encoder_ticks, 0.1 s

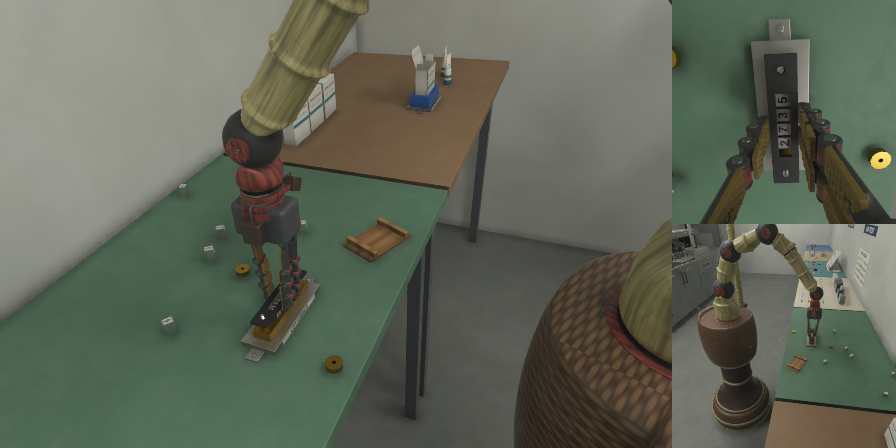R joints -24 20 35 88 0 36 -89, 548 234 59, 0 0 -100, -92 -38 0, 29. Torso joints 263. Base. Camera 5 574 618, 62 -54 -57, -69 -72 -7
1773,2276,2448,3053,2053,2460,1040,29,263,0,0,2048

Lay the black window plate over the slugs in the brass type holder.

1774,2281,2450,3051,2053,2456,1039,23,263,0,0,2048
